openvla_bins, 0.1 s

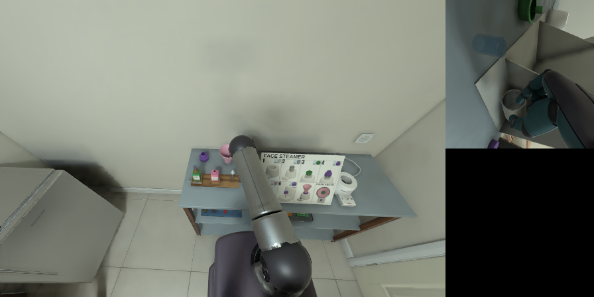R 217 172 934, -7 100 -5, 99 7 8, 11, tips 15 29 124, 15 66 126, 6 44 74, -10 41 66, -21 39 60. Base. Head 0 49. Camera 874, 0 -66 -75

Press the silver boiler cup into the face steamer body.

128 129 128 128 129 127 29 128 128 128 128 128 128 128 128 128 128 128 128 128 128 128 128 128 128 128 128
